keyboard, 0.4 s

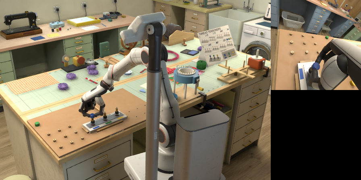R -247 958 1555, 1 99 -13, -100 0 -3, 10, tips 25 44 154, 25 87 157, 9 64 89, -14 61 79, -31 60 72. Base. Camera 1042, 0 45 89, 100 0 0

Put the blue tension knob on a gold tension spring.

> d2 e28 x10
